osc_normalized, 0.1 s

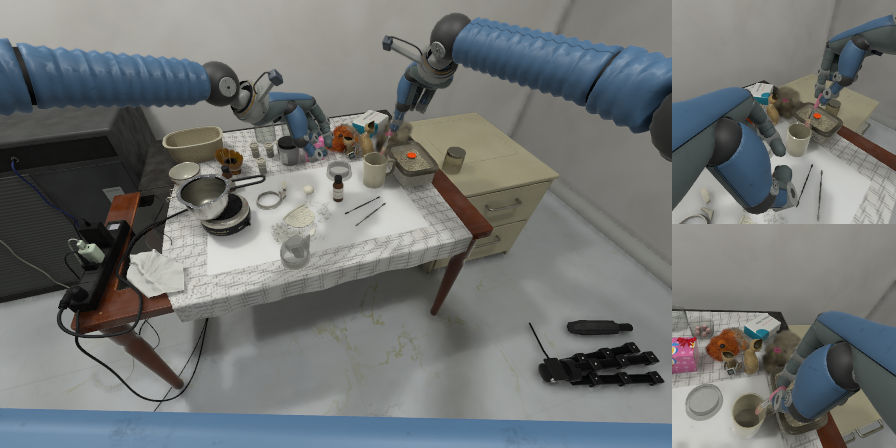R 966 -163 239, 8 25 -97, 96 -29 0, 0, tips 27 57 198, 30 90 201, 11 72 101, -19 69 91. L 823 42 222, -12 -56 -82, -98 22 0, 6, tips 29 -52 176, 32 -99 179, 10 -70 119, -18 -65 106. Camera 104 2 672, 70 1 -71, 2 -100 0

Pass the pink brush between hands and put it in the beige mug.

[0.029, -0.003, -0.027, 0.000, 0.000, 0.000, 1.00, 0.000, 0.000, 0.000, 0.000, 0.000, 0.000, 0.000, 0.000, 0.000, 0.000, 0.000, 0.000, 0.000, 0.000, 0.000, 0.000, 0.000, 0.000, 0.92, 0.000, 0.000, 0.000, 0.000, 0.000, 0.000, 0.000, 0.000, 0.000, 0.000, 0.000, 0.000]
